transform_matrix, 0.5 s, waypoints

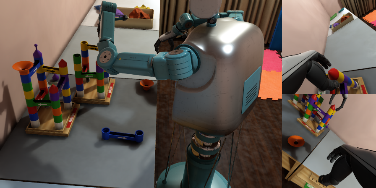R 460 -251 899, 0 0 -100, 87 50 0, 57, tips 15 11 124, 21 82 126, 4 83 126. L 633 65 1026, 0 0 -100, -91 42 0, 51, tips 15 -14 124, 21 -79 126, 4 -80 125. Base. Camera -381 1066 1663, 50 -66 -57, -78 -63 4
right matrix: -0.496 0.868 0.001 0.460 0.868 0.496 0.000 -0.251 -0.001 0.001 -1.000 0.899; gripper: 0.057; thumb: 0.015 0.011 0.124; index: 0.021 0.082 0.126; middle: 0.004 0.083 0.126
left matrix: -0.421 -0.907 -0.004 0.633 -0.907 0.421 0.000 0.065 0.002 0.004 -1.000 1.026; gripper: 0.051; thumb: 0.015 -0.014 0.124; index: 0.021 -0.079 0.126; middle: 0.004 -0.080 0.125
base: 0.000 0.000 0.000

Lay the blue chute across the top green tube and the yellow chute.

right matrix: -0.496 0.868 0.001 0.460 0.868 0.496 0.000 -0.251 0.000 0.001 -1.000 0.899; thumb: 0.015 0.010 0.124
left matrix: -0.421 -0.907 -0.004 0.562 -0.907 0.421 -0.001 0.099 0.002 0.004 -1.000 1.066; gripper: 0.052; index: 0.020 -0.080 0.126; middle: 0.004 -0.079 0.125
